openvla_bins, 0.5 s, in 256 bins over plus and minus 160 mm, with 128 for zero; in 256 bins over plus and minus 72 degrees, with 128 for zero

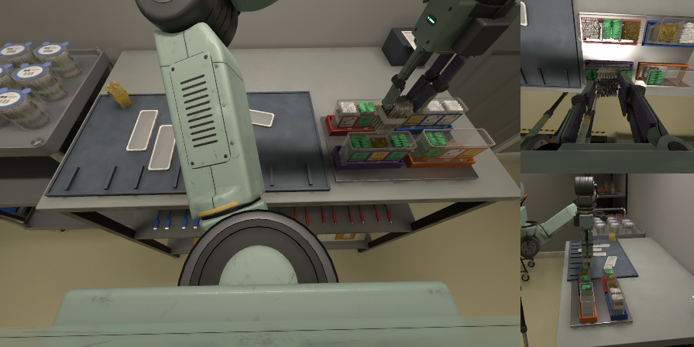R 258 -135 363, -1 51 86, 100 -5 4, 38. Base. Head -1 60. Camera 433, 0 -50 -87

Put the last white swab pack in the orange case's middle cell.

221 134 127 128 130 131 76 128 128 128 128 128
